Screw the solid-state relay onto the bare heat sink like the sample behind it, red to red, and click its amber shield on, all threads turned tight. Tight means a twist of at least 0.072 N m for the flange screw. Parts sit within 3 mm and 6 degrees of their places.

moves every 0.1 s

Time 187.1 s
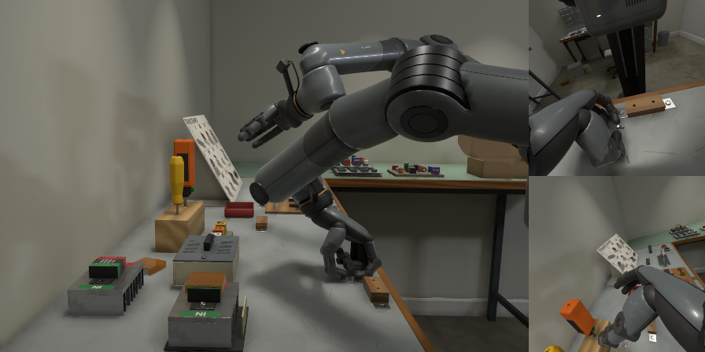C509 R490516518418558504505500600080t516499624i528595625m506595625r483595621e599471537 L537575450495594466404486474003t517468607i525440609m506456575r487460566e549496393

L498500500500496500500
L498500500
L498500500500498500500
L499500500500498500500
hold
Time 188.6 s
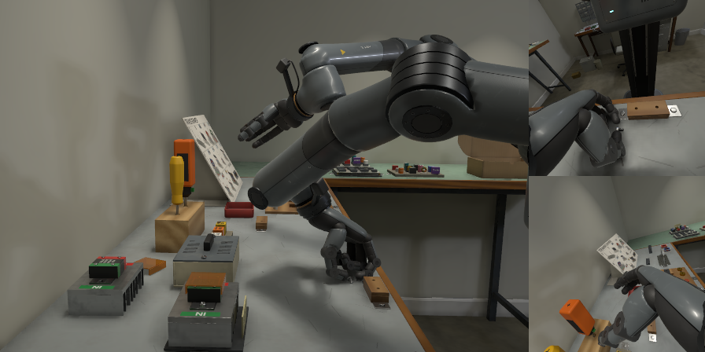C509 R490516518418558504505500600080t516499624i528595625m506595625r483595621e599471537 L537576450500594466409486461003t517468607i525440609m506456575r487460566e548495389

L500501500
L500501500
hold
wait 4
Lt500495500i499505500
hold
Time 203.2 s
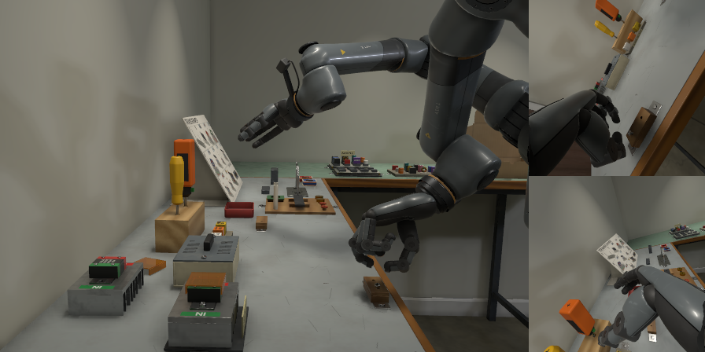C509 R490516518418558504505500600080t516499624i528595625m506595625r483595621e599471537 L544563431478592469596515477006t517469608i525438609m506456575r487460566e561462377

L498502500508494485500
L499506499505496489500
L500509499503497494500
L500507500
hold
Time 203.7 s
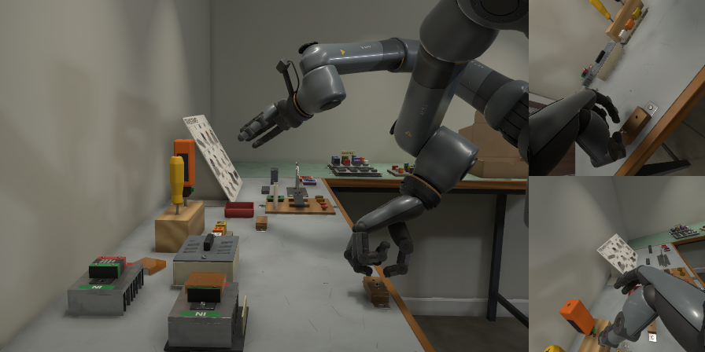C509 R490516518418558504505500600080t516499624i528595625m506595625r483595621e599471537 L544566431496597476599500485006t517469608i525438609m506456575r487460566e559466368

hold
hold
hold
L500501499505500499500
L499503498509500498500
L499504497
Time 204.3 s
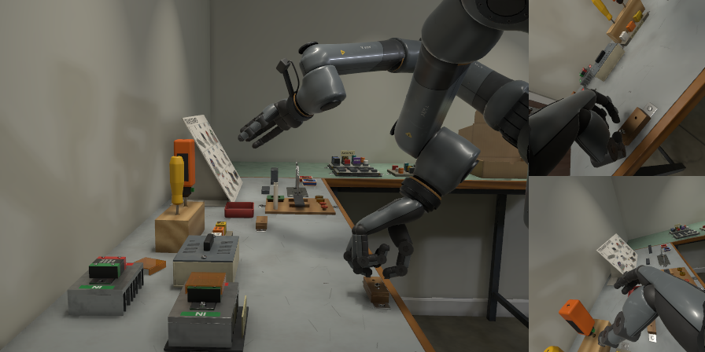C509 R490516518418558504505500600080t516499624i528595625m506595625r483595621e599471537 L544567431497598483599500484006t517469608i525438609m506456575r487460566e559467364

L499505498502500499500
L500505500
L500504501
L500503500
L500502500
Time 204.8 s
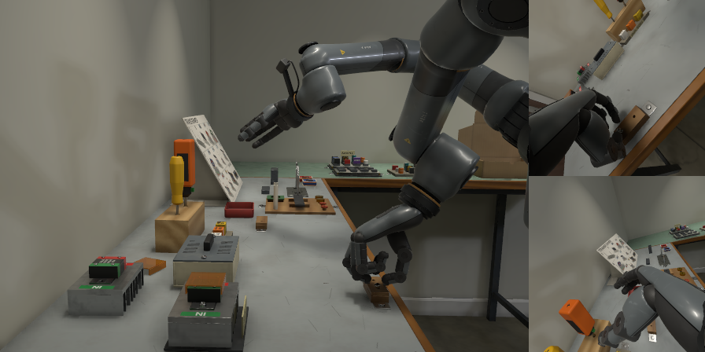C509 R490516518418558504505500600080t516499624i528595625m506595625r483595621e599471537 L544569431498599484599499484006t517469608i525438609m506456575r487460566e558468364

L500501500
hold
hold
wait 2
L500500499
hold
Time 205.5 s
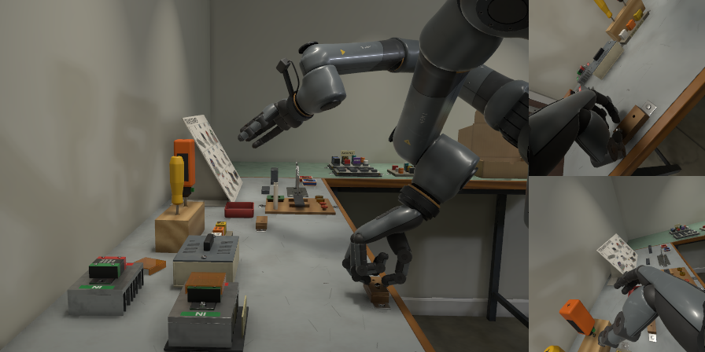C509 R490516518418558504505500600080t516499624i528595625m506595625r483595621e599471537 L544570430498599484599499484006t517469608i525438609m506456575r487460566e558469364

hold
hold
hold
hold
hold
L500500499
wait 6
Lt500496500i499505500
hold
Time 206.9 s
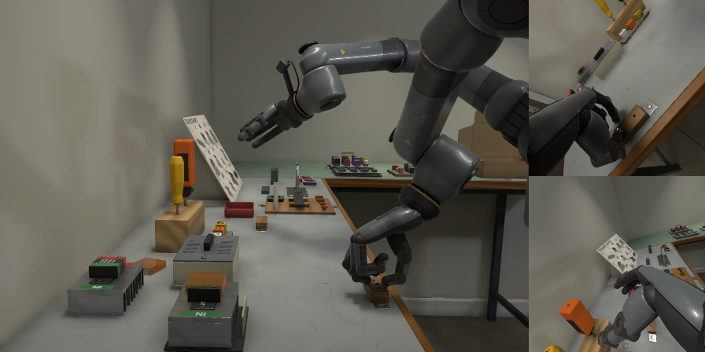C509 R490516518418558504505500600080t516499624i528595625m506595625r483595621e599471537 L544570430498599484599499484005t517469608i525439609m506456575r487460566e558469363

Li499505500
Lt500497500i499505500
Lt500497500i499505500
Lt500497500i499505500
Lt500501499i500501499
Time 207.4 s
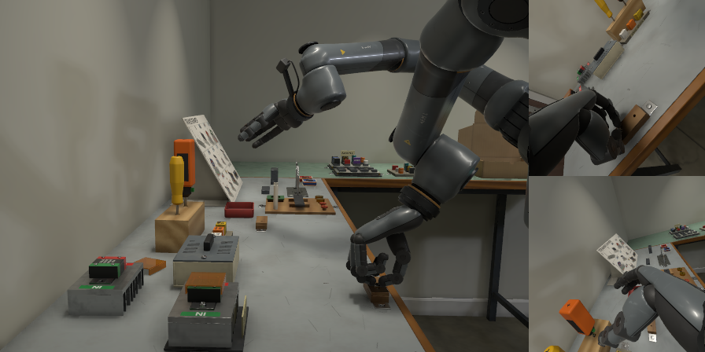C509 R490516518418558504505500600080t516499624i528595625m506595625r483595621e599471537 L544570430498599484599499484000t517465608i525446610m506456575r487460566e558469363

L501501499t501498498i500503498m500500499r500500499
Lm500500497r500500498
Lt501496499r500500497
L500500500t501497499m500500497r500500497
Lm500500497
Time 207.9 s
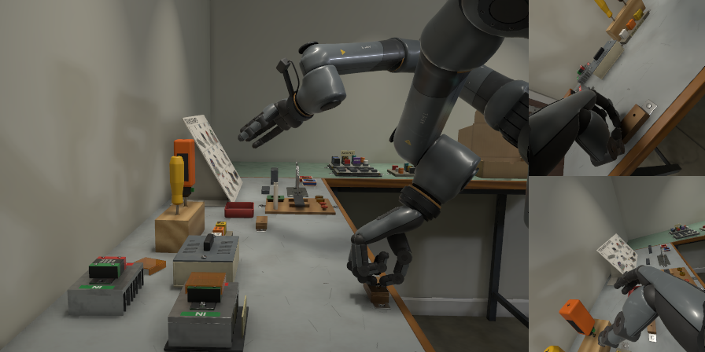C509 R490516518418558504505500600080t516499624i528595625m506595625r483595621e599471537 L544570430498599484599499484000t517465608i525446609m506456572r487460564e558469363

Lr500499498
hold
L500498500
L500496500
L500496500
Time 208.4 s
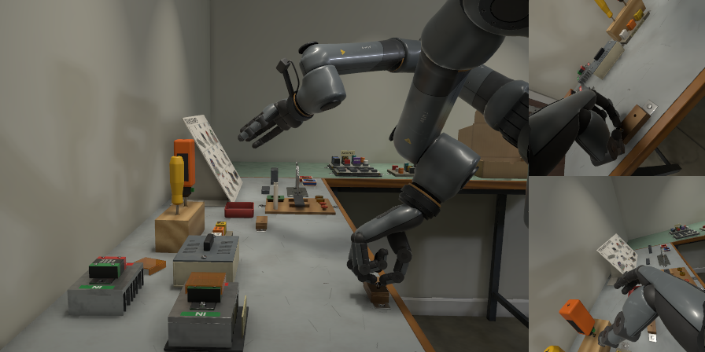C509 R490516518418558504505500600080t516499624i528595625m506595625r483595621e599471537 L544569430498599484599499484000t517465608i525447609m506456569r487459562e559468363

L500496499
L500495499
L500493500
L500491500
L500493500
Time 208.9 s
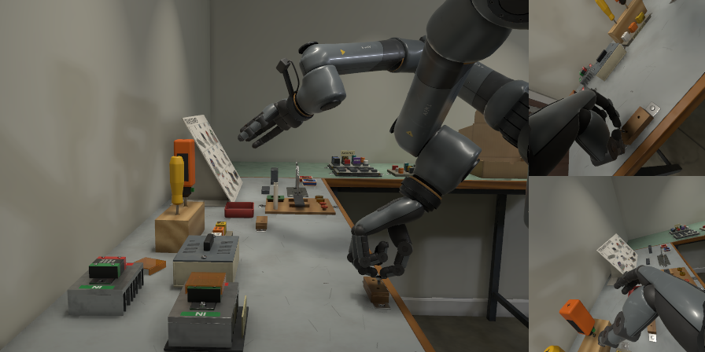C509 R490516518418558504505500600080t516499624i528595625m506595625r483595621e599471537 L544566430498599484599499484000t517465608i524447609m506456569r487459562e560467361

L500497500
hold
hold
hold
hold
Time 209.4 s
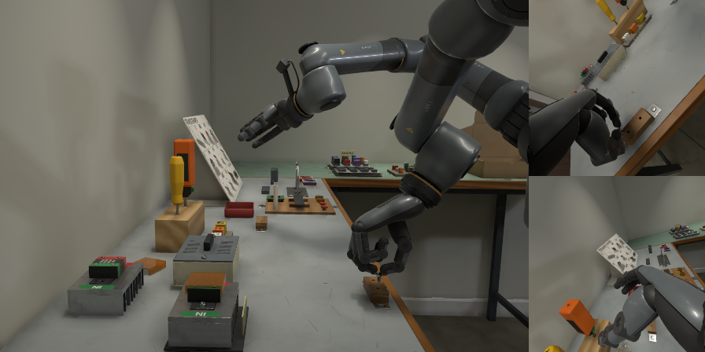C509 R490516518418558504505500600080t516499624i528595625m506595625r483595621e599471537 L544565430498599484599499484000t517465608i525447609m506456569r487459562e560466361

hold
hold
hold
hold
hold
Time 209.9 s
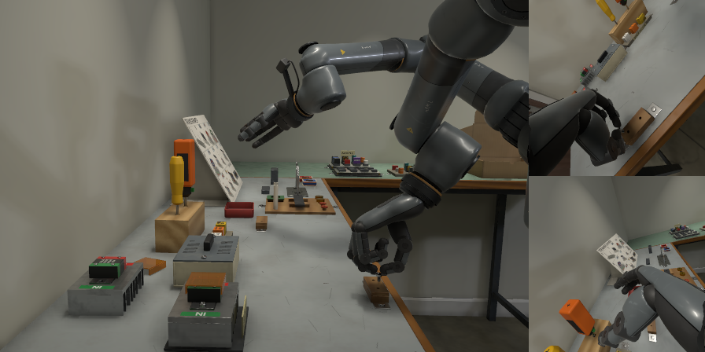C509 R490516518418558504505500600080t516499624i528595625m506595625r483595621e599471537 L544565430498599484599499484000t517465608i525447609m506456569r487459562e560466361

hold
hold
hold
hold
hold
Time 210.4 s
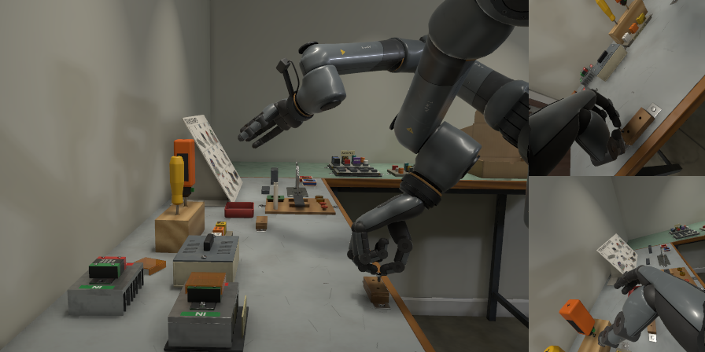C509 R490516518418558504505500600080t516499624i528595625m506595625r483595621e599471537 L544565430498599484599499484000t517465608i524447609m506456569r487459562e560466361

hold
hold
hold
hold
hold
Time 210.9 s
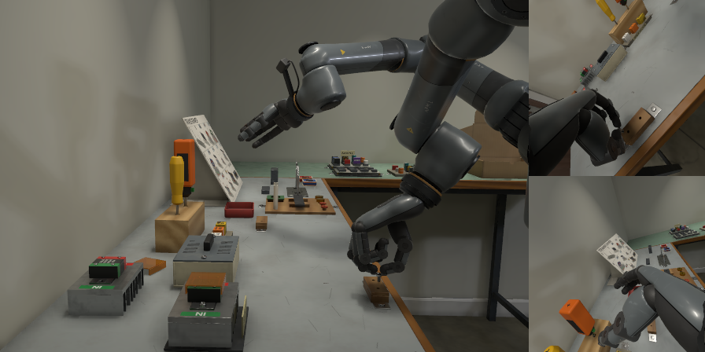C509 R490516518418558504505500600080t516499624i528595625m506595625r483595621e599471537 L544565430498599484599499484000t517465608i525447609m506456569r487459562e560466361

L500501501
L500503502
L500505502
L500505501
L501504500
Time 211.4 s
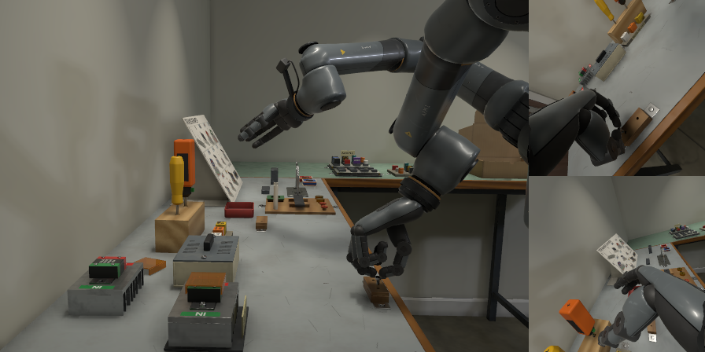C509 R490516518418558504505500600080t516499624i528595625m506595625r483595621e599471537 L544567431498599484599499484000t517465608i525447609m506456569r487459562e559467362

L501503500
hold
hold
hold
L500500500
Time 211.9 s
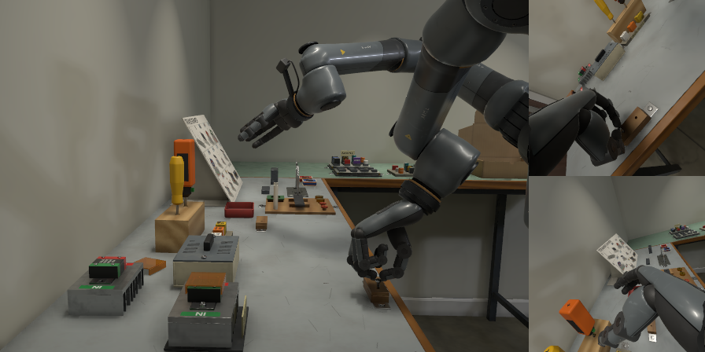C509 R490516518418558504505500600080t516499624i528595625m506595625r483595621e599471537 L544568431498599484599499484000t517465608i525447609m506456569r487459562e559468363

L500501500
L500502500
L500502500
hold
hold
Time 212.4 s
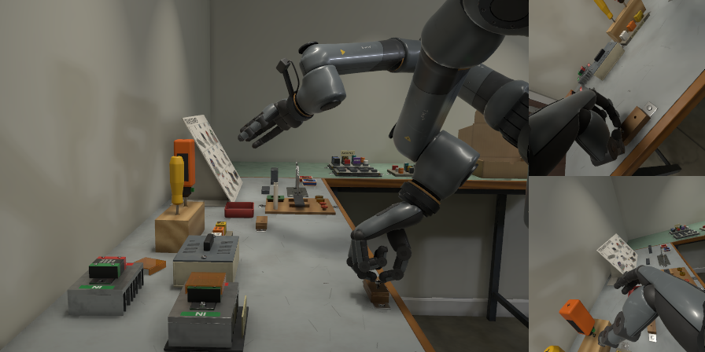C509 R490516518418558504505500600080t516499624i528595625m506595625r483595621e599471537 L544568431498599484599499484000t517465608i524447609m506456569r487459562e559468363

hold
L500501499
hold
L500502499
hold
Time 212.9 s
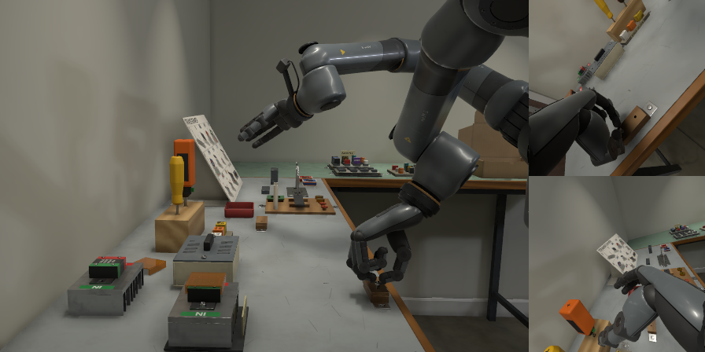C509 R490516518418558504505500600080t516499624i528595625m506595625r483595621e599471537 L544569430498599484599499484000t517465608i525447609m506456569r487459562e558468363

L501501499
L501501499
hold
hold
hold
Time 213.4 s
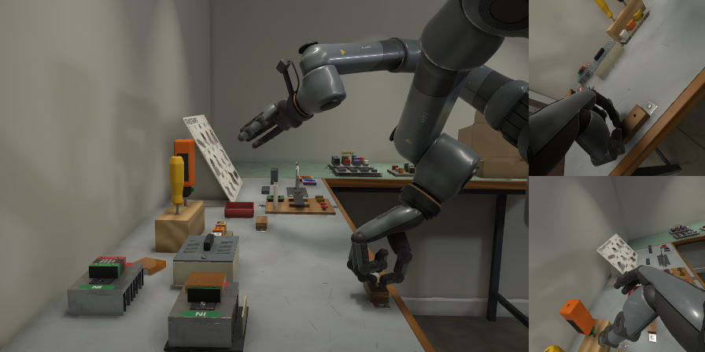C509 R490516518418558504505500600080t516499624i528595625m506595625r483595621e599471537 L544569430498599484599499484000t517465608i525447609m506456569r487459562e558469363

Lt500498499i500501499
Lt499500500i500501500
Lt500501500i500499500
Lt500502500i500498500
Lt500503500i500497500
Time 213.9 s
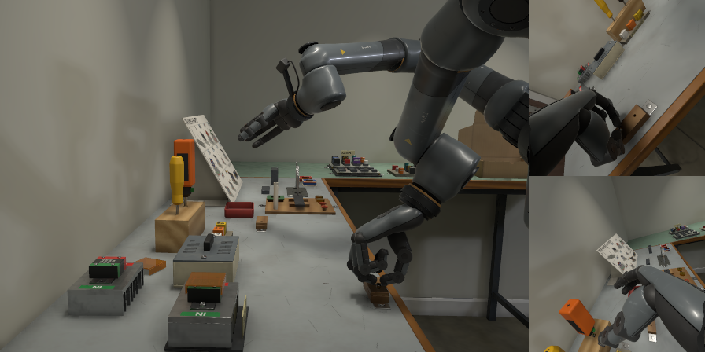C509 R490516518418558504505500600080t516499624i528595625m506595625r483595621e599471537 L544569430498599484599499484000t517466608i525446609m506456569r487459562e558469363

Lt501504500i501493500m500500503r500500502
Lt500502500m500500504r500501504
Lm500500504
Lm500500503r500500503
hold
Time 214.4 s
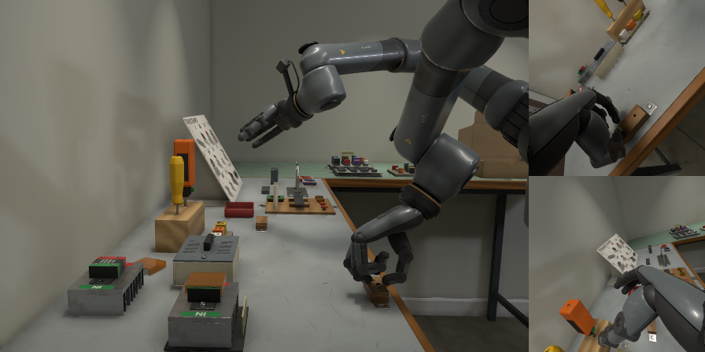C509 R490516518418558504505500600080t516499624i528595625m506595625r483595621e599471537 L544569430498599484599499484005t517469608i525439609m506457574r487460566e558469363

Lr500500501
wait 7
L500500501497500501500
L500500502494500502500
L500500503494500502500
L500500502495500501500
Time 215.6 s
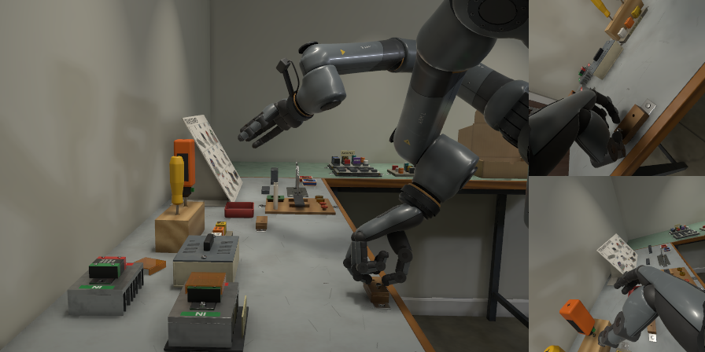C509 R490516518418558504505500600080t516499624i528595625m506595625r483595621e599471537 L544569430497598479599500484005t517469608i525439609m506457575r487460566e558468368

hold
hold
L500500500
hold
hold
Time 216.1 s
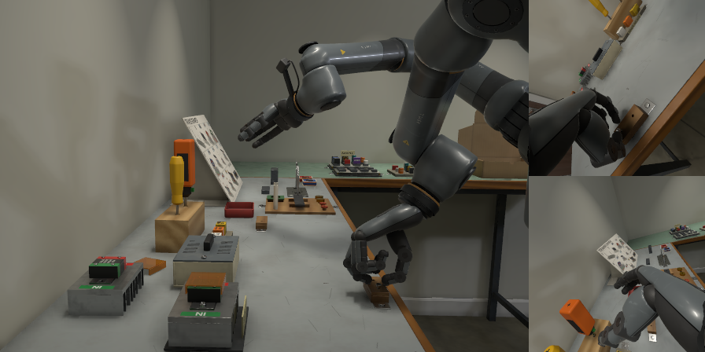C509 R490516518418558504505500600080t516499624i528595625m506595625r483595621e599471537 L544569431496597476599500484005t517469608i525439609m506457575r487460566e558468369

hold
hold
L500500499
L500501499
hold
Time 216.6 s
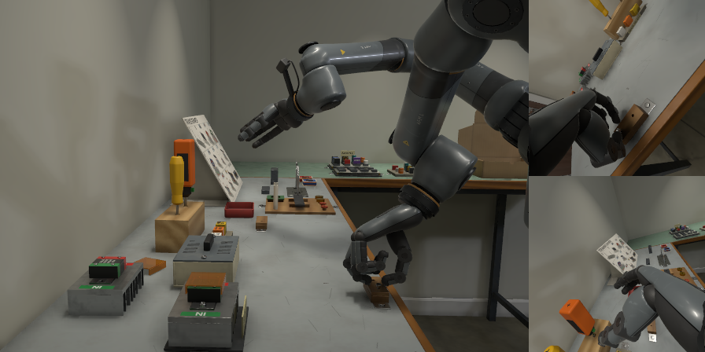C509 R490516518418558504505500600080t516499624i528595625m506595625r483595621e599471537 L544570431496597476599500485005t517469608i525439609m506457575r487460566e558468369

hold
hold
hold
hold
L500499500
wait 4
Lt500495500i499505500
hold
Lt500495500i499505500
Lt500497500i499506500
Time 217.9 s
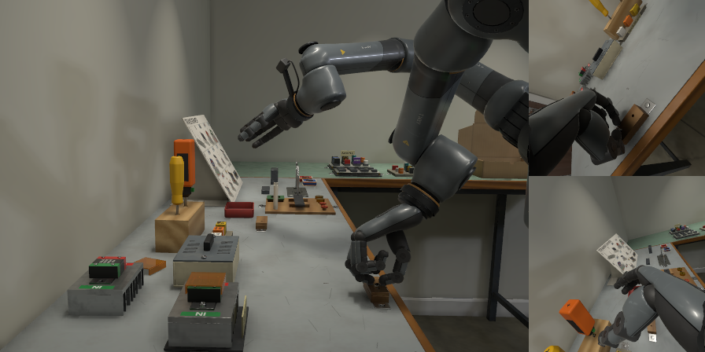C509 R490516518418558504505500600080t516499624i528595625m506595625r483595621e599471537 L544570431496597476599500484000t517465608i525444609m506457575r487460566e558468369

Lt500497500i499505500
Lt501501499i500501499
Lt501499498i500502497m500500498r500500498
Lm500500497r500500497
Lt501496499i500503499
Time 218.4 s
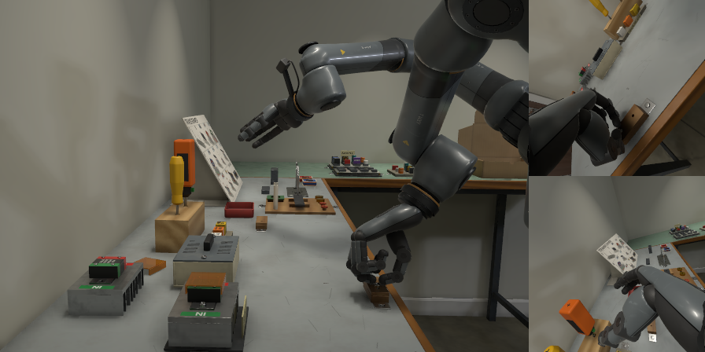C509 R490516518418558504505500600080t516499624i528595625m506595625r483595621e599471537 L544570431496597476599500485000t517465607i525446609m506456573r487460565e558468369

Lm500500497r500500497
Lt500496499r500499498
Lt500497499m500500498r500499498
hold
hold
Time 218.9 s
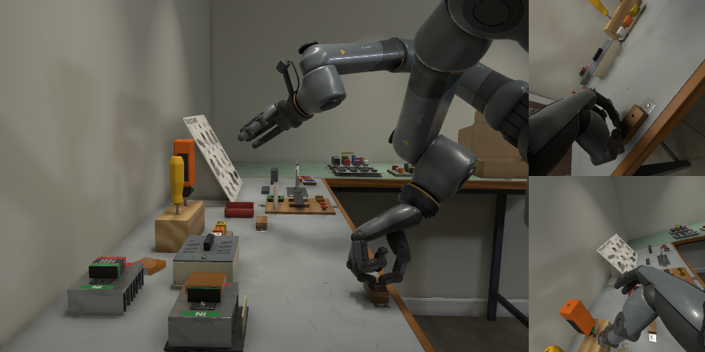C509 R490516518418558504505500600080t516499624i528595625m506595625r483595621e599471537 L544569431496597476599500484000t517464608i525446609m506456570r487459562e558468369

L500499500
L500497499
L500496499
L501496500
L501496500
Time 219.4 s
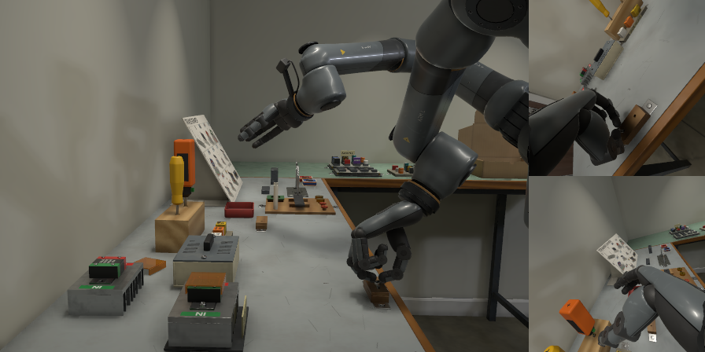C509 R490516518418558504505500600080t516499624i528595625m506595625r483595621e599471537 L544568431496597476599500485000t517464608i525446609m506456569r487459561e558468368

L500495500
L500494500
L500494500
hold
hold
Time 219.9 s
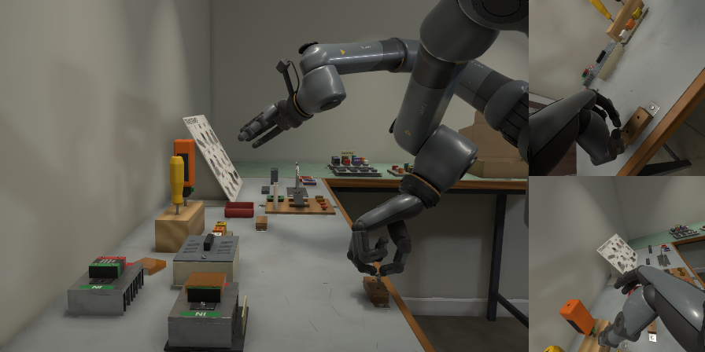C509 R490516518418558504505500600080t516499624i528595625m506595625r483595621e599471537 L544565431496597476599500484000t517464608i525446609m506456569r487459561e559466367

hold
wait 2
B504500500
B517500500
B532500500
B542500500
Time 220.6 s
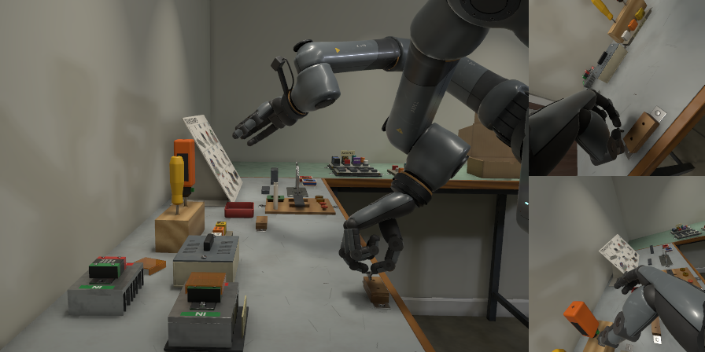C509 R487515518418557504505500600080t516499624i528595625m506595625r483595621e593471538 L541565431495597476599501484000t517464608i525446609m506456569r487459561e552466368

B542500501
B534500501
L504498499 B518500500
hold
hold
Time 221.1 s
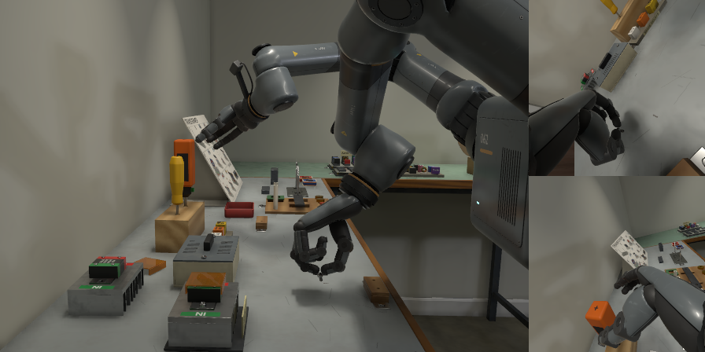C509 R467517520419558504505500600080t516499624i528595625m506595625r483595621e578471539 L522566433497597476599499485000t517464608i525446609m506456569r487459561e538466369

hold
hold
hold
hold
hold
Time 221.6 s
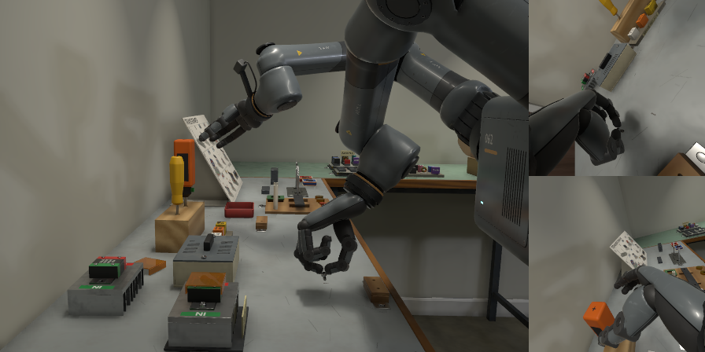C509 R468517520419558504505500600080t516499624i528595625m506595625r483595621e578471539 L523566433497597476599500485000t517464608i525446609m506456569r487459561e538466369

hold
hold
L491492499500499500500
L481484497501498500500
L469482495502496500500
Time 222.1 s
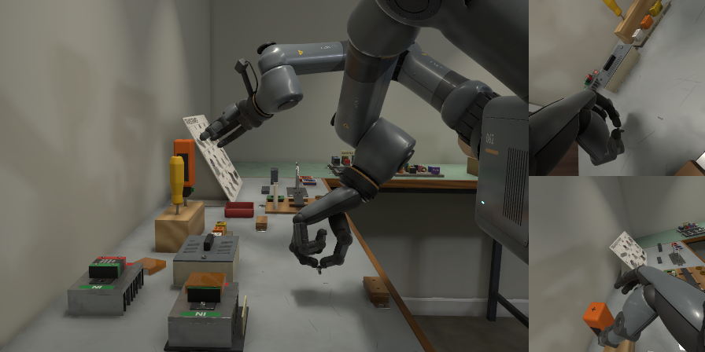C509 R469516521419558504505500600080t516499624i528595625m506595625r483595621e579471539 L519562432497597476599500486000t517464608i525446609m506456569r487459561e539466366

L459484493502494500500
L454486492502492500500
L452487492503491501500
L452489493503490501500
L453490493502489501500
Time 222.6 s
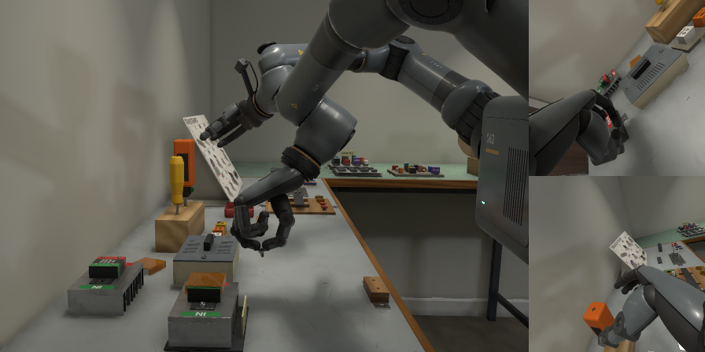C509 R469516520418558504505500600080t516499624i528595625m506595625r483595621e579471539 L495554428500598480600501501000t517464608i525446609m506456569r487459561e539468359

L453492493502489501500e494506507
L452493493502489501500
L451494492502490502500
L452496492501491501500
L452496492501491501500
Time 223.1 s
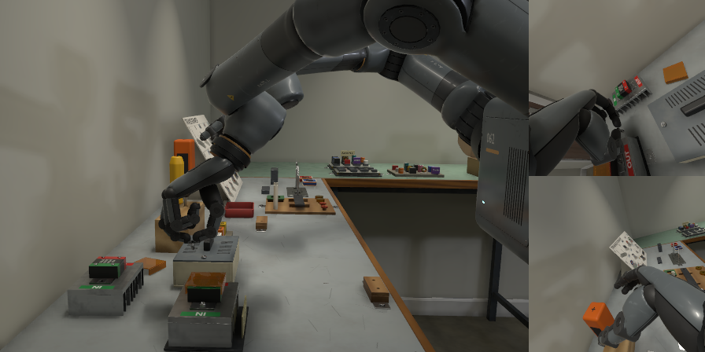C509 R469516520418558504505500600080t516499624i528595625m506595625r483595621e578471539 L471551424502599483598501520000t517464608i525446609m506456569r487459561e535474364

L452497492501491502500
L451497492501491502500
L452498492502492501500
L458501493502493501500
L467506493501494502500
